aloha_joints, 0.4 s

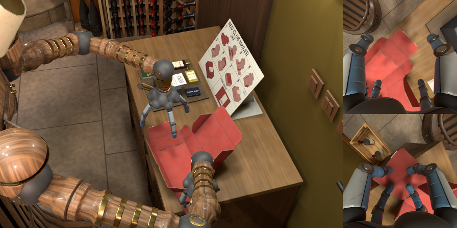R joints 42 82 -120 101 74 -62 -24, 624 -197 819, 0 0 -100, 1 100 0, 61, tips 0 -41 177, 39 0 177, 0 39 177, -39 0 177. L joints 47 62 -90 109 63 -99 -31, 625 173 942, 0 1 -100, 1 100 1, 192, tips 0 105 181, 103 0 182, 0 -106 180, -104 0 182. Torso joints 411. Base. Camera 224 -901 2329, 24 59 -77, 93 -38 0
[0.828, 1.086, -1.564, 1.901, 1.102, -1.731, -0.545, 0.98, 0.000, 0.105, 0.181, 0.103, 0.000, 0.182, 0.000, -0.106, 0.180, -0.104, 0.000, 0.182, 0.730, 1.429, -2.100, 1.764, 1.293, -1.088, -0.414, 0.31, 0.000, -0.041, 0.177, 0.039, 0.000, 0.177, 0.000, 0.039, 0.177, -0.039, 0.000, 0.177, 0.411, 0.000, 0.000, 0.000]

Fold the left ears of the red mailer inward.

[0.834, 1.067, -1.588, 1.881, 1.076, -1.707, -0.561, 1.00, 0.000, 0.109, 0.179, 0.109, 0.000, 0.179, 0.000, -0.109, 0.179, -0.110, 0.000, 0.179, 0.731, 1.421, -2.104, 1.758, 1.292, -1.081, -0.420, 0.34, 0.000, -0.044, 0.179, 0.044, 0.000, 0.179, 0.000, 0.043, 0.178, -0.043, 0.000, 0.179, 0.411, 0.000, 0.000, 0.000]
